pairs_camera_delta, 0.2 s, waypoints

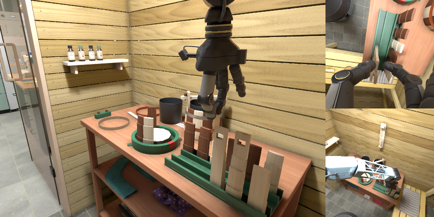R 137 1 510, 6 92 38, 61 -33 72, 17, tips 0 -21 175, 30 125 157, 0 19 178, -30 124 157. Camera 1191, 0 -95 -31

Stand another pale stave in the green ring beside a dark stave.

position x=+37 y=+4 z=-44 rotation rx=+0.6 ry=+3.9 rz=+0.8 thumb thumb_x=+0 thumb_y=+0 thumb_z=+0 index index_x=+0 index_y=-1 index_z=+0 middle middle_x=+0 middle_y=+0 middle_z=+0 ring ring_x=+0 ring_y=+1 ring_z=+1
